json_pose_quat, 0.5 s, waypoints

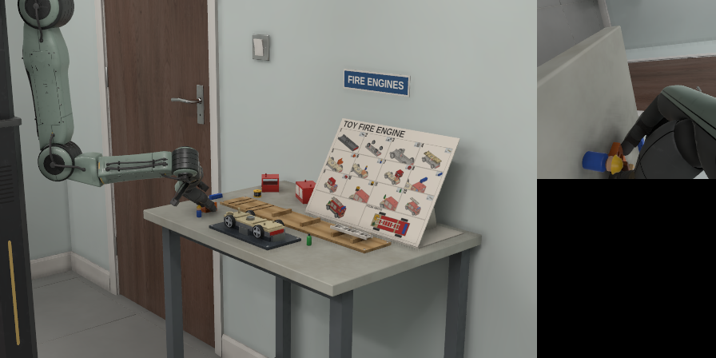R 479 -131 17, 71 -1 -71, 4 100 3, 12, tips 19 32 149, 21 74 150, 8 52 87, -13 49 77. Base. Camera -821 -1955 648, 63 74 -24, 76 -65 0
{"arm": {"position": [0.479, -0.131, 0.017], "rotation": [0.382, 0.024, 0.924, 0.005], "gripper": 0.012, "thumb": [0.019, 0.032, 0.149], "index": [0.021, 0.074, 0.150], "middle": [0.008, 0.052, 0.087], "ring": [-0.013, 0.049, 0.077]}, "base": [0.000, 0.000, 0.000]}

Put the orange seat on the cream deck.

{"arm": {"position": [0.479, -0.131, 0.031], "rotation": [0.382, 0.025, 0.924, 0.004], "gripper": 0.000, "thumb": [0.020, 0.047, 0.145], "index": [0.023, 0.062, 0.146], "middle": [0.008, 0.052, 0.081], "ring": [-0.013, 0.049, 0.072]}}
